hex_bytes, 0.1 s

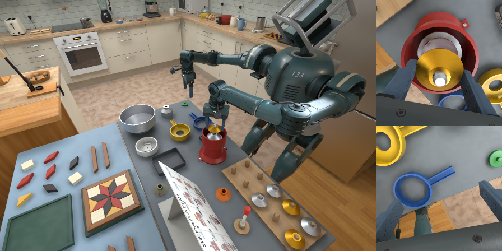R -21 567 1013, -1 100 0, -29 0 96, 110. L 107 587 691, 0 100 1, -96 -1 28, 63. Base. Camera 779, -2 64 77, 100 4 0

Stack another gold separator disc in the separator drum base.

8008008008008008000007F680688B800800800844800800800
